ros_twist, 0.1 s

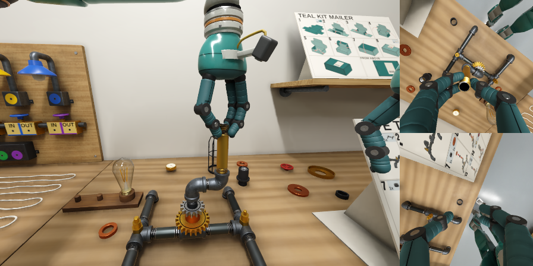R 416 -190 224, 0 0 -100, -75 -67 0, 47, tips 0 -32 145, 12 31 147, -12 31 146. L 467 49 252, 0 -3 -100, -78 63 -2, 9, tips 0 13 145, 12 -12 146, -12 -14 146. Base. Head 14 15. Camera 198 23 313, 94 24 -25, 25 -97 0

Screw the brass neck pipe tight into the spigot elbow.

right_twist: {linear: {x: 0.000, y: 0.000, z: 0.000}, angular: {x: 0.00, y: 0.00, z: 0.00}}
right_gripper: {position: 0.046}
right_thumb: {thumb_x: 0.000, thumb_y: 0.000, thumb_z: 0.000}
right_index: {index_x: 0.000, index_y: 0.000, index_z: 0.000}
right_middle: {middle_x: 0.000, middle_y: 0.000, middle_z: 0.000}
left_twist: {linear: {x: 0.002, y: 0.006, z: -0.001}, angular: {x: 0.01, y: 0.00, z: -1.77}}
left_gripper: {position: 0.000}
left_thumb: {thumb_x: 0.000, thumb_y: 0.000, thumb_z: 0.000}
left_index: {index_x: 0.000, index_y: 0.000, index_z: 0.000}
left_middle: {middle_x: 0.000, middle_y: 0.000, middle_z: 0.000}
cmd_vel: {linear: {x: 0.000, y: 0.000}, angular: {z: 0.00}}
head: {pan: 0.00, tilt: 0.00}
